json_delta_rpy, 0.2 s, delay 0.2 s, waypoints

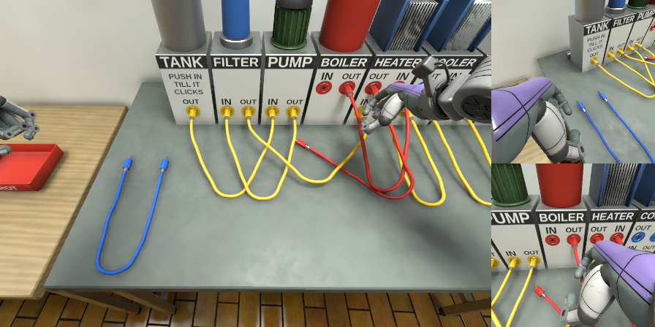R 528 -253 158, 12 49 -86, 93 -36 -7, 16, tips 17 25 106, 17 69 107, 6 44 74, -10 41 66. L 421 397 192, -26 -41 -87, -96 18 20, 16, tips 17 -25 107, 17 -69 108, 6 -43 75, -10 -40 66. Base. Head 0 52. Camera 143 0 501, 62 0 -79, 0 -100 0

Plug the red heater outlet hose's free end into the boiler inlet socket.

{"right": {"position": {"x": 42.1, "y": 56.0, "z": -73.1}, "rotation": {"roll": 0.0, "pitch": -3.4, "yaw": -11.6}, "grip": 0.18, "thumb": {"thumb_x": -0.2, "thumb_y": 0.4, "thumb_z": -0.5}, "index": {"index_x": -0.1, "index_y": -0.1, "index_z": 0.0}, "middle": {"middle_x": 0.0, "middle_y": 0.0, "middle_z": -0.1}, "ring": {"ring_x": 0.0, "ring_y": 0.0, "ring_z": -0.4}}, "left": {"position": {"x": 0.1, "y": 0.1, "z": -0.1}, "rotation": {"roll": -0.1, "pitch": 0.0, "yaw": 0.0}, "thumb": {"thumb_x": 0.0, "thumb_y": -0.1, "thumb_z": -0.4}, "index": {"index_x": 0.0, "index_y": 0.8, "index_z": -0.1}, "middle": {"middle_x": 0.0, "middle_y": -0.1, "middle_z": 0.5}, "ring": {"ring_x": 0.0, "ring_y": 0.8, "ring_z": 0.5}}, "base": {"forward": 0.2, "left": -0.1, "turn_left": 0.0}, "head": {"pan": 0.1, "tilt": 0.0}}
